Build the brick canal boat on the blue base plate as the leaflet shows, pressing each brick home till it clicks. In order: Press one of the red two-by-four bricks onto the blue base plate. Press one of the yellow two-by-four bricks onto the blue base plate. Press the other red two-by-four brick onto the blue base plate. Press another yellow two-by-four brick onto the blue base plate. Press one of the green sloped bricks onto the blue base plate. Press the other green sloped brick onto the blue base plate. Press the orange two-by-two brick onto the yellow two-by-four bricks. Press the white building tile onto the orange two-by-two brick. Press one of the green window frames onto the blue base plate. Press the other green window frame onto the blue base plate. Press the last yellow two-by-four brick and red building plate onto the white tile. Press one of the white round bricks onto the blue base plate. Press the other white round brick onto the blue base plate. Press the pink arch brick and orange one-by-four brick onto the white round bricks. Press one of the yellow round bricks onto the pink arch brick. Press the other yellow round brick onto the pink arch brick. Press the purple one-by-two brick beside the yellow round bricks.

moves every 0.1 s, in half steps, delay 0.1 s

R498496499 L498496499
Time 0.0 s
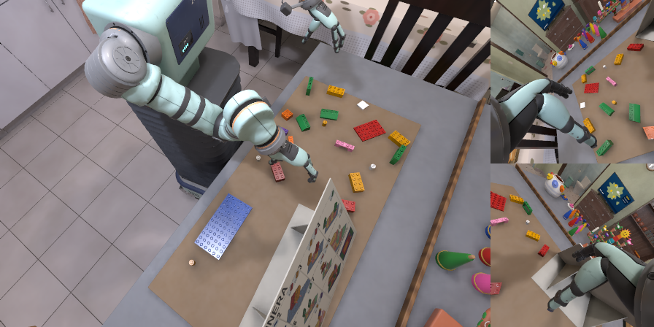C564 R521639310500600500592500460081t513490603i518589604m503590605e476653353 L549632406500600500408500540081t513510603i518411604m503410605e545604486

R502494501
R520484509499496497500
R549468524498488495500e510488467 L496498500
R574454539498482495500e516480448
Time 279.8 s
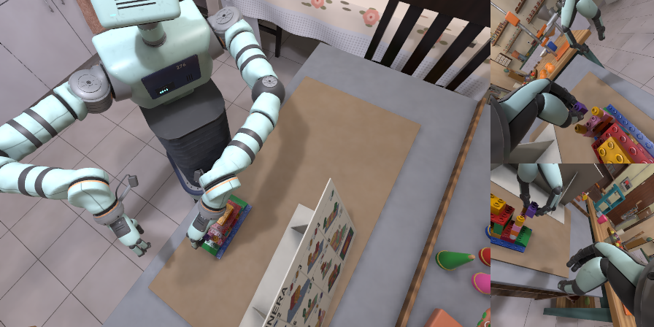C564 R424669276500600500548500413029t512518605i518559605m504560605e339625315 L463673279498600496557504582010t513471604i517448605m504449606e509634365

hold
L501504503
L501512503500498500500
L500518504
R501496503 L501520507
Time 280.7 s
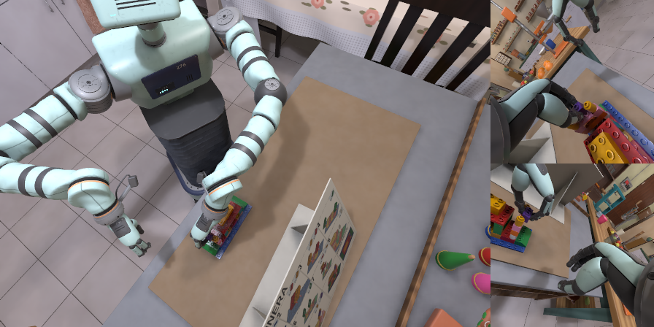C564 R424669276500600500548500413029t512518605i518559605m504560605e339625315 L464678280498600496556504583010t513471604i517448605m504449606e512636366

L503500508
L500504504
hold
hold
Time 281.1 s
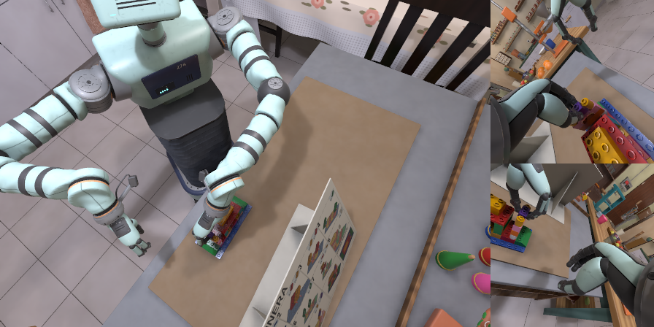C564 R424669276500600500548500413029t512518605i518559605m504560605e339625315 L464679281498600496556504582010t512471604i517448605m504449606e513637367

hold
L500500504
L501504503
L501508503
L500508504
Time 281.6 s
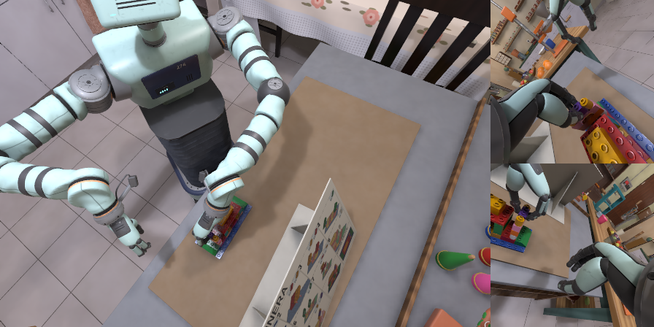C564 R424669276500600500548500413029t512518605i518559605m504560605e339625315 L464679281498600496556504582010t512471604i517448605m504449606e513638367

L500506504
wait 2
L501502503t501491497i500506498m500504498
L500498504t501500500i500501500m500501500
L500498504t500501500i500499500m500499500
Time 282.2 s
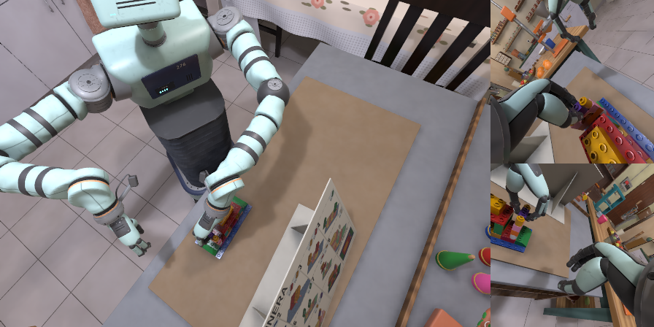C564 R424669276500600500548500413029t512518605i518559605m504560605e339625315 L464680281498600496556504583011t512472604i517448605m503448605e513638367

L500496504t500501500i500498500m500498500
L500496504t500501500i500498500m500498500
L500494504t500502500i500497500m500497500
L500488504t500508500i500493500m500493500
L501480503i500495500
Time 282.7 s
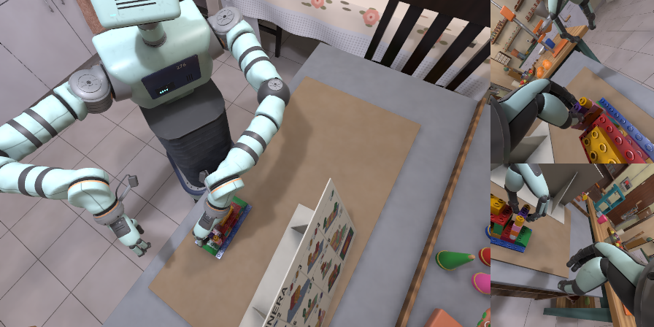C564 R424669276500600500548500413029t512518605i518559605m504560605e339625315 L464679281498600496556504582017t512475604i517445606m503445606e513637367

L501472503t500505500m500496500
L500468504
L500476504
hold
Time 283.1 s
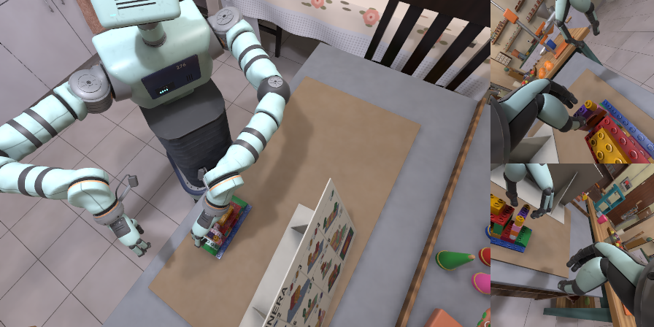C564 R424669276500600500548500413029t512518605i518559605m504560605e339625315 L464674281499600496556504582028t512481604i517440606m503440606e513634367

hold
hold
L502480505t500505500i501495500m500495500e498486499
L506462511t500511500i501489500m500490500
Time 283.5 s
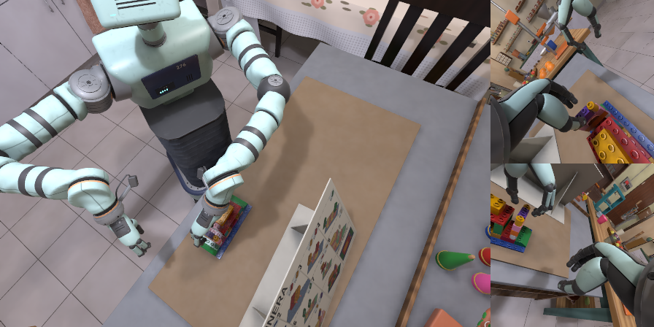C564 R424669276500600500548500413029t512518605i518559605m504560605e339625315 L465673281499600496556504582030t512482604i517439606m503439606e513633367

L519454526t500516500i500485500m500485500
L536454542t500518500i500483500m500483500
L546456549t501518499i500483499m500482499
L550456550t501515498i500486498m500486499
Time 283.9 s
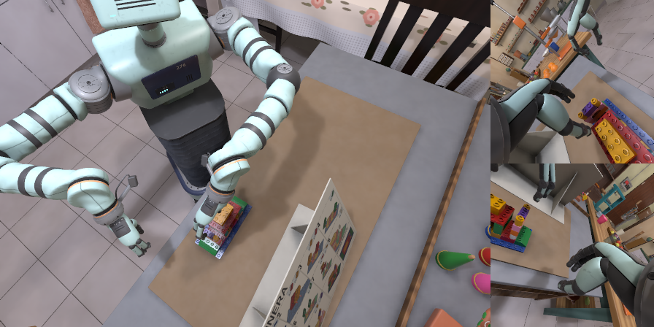C564 R424669276500600500548500413029t512518605i518559605m504560605e339625315 L471663288499600496556504583070t512502605i518419606m503419606e522628372

L549456548
L547460542t500504499m500496500
L538468534i500499500
L526476525
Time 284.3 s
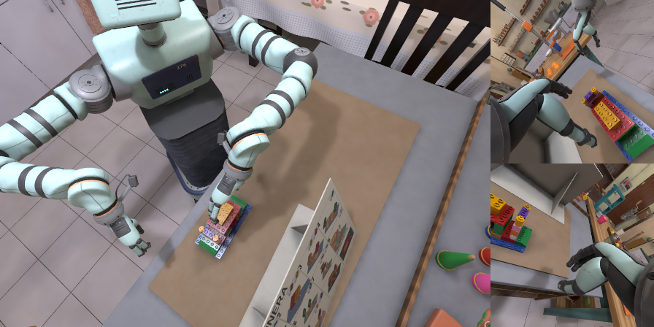C564 R424669276500600500548500413029t512518605i518559605m504560605e339625315 L481655297499600496556504583081t513510603i518411604m503410605e532624380

L514486513
hold
hold
hold
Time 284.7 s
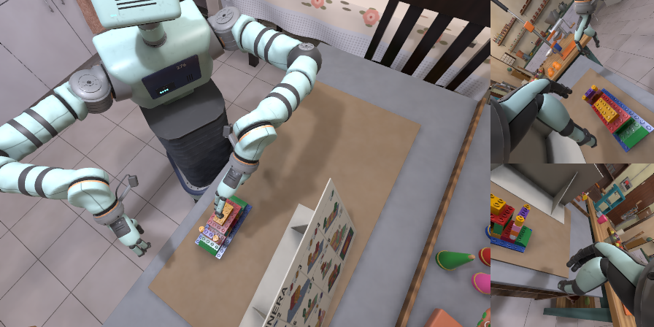C564 R424669276500600500548500413029t512518605i518559605m504560605e339625315 L483654298498600496556504583081t513510603i518411604m503410605e533623382

hold
hold
hold
hold
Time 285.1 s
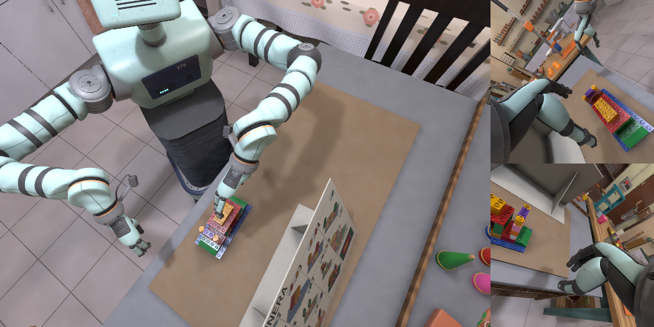C564 R424669276500600500548500413029t512518605i518559605m504560605e339625315 L483654298498600496556504583081t513510603i518411604m503410605e533623381

hold
hold
hold
hold
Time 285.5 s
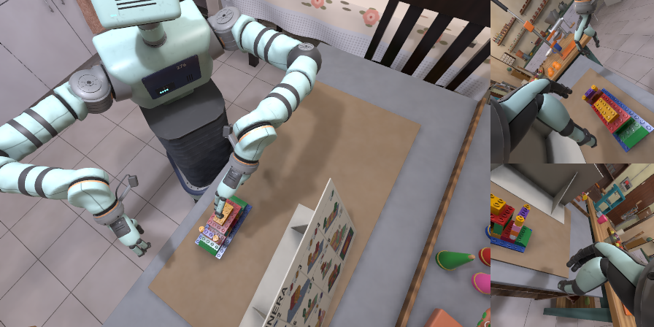C564 R424669276500600500548500413029t512518605i518559605m504560605e339625315 L483654298498600496556504583081t513510603i518411604m503410605e533623381

done
